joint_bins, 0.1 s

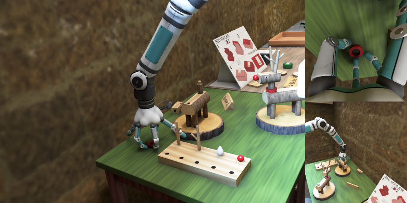R joints -13 68 75 0 37 -96, 665 137 15, 0 0 -100, -32 95 0, 50, tips 0 -33 147, 112 -36 129, 20 27 147, -19 26 147, -111 -36 131. Torso joints 804. Base. Camera 33 832 544, 61 -70 -36, -78 -61 -13

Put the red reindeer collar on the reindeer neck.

128 128 127 128 128 128 78 128 130 128 128 128 128 127 127 128 129 127 128 128 128 128 128 128 128 128
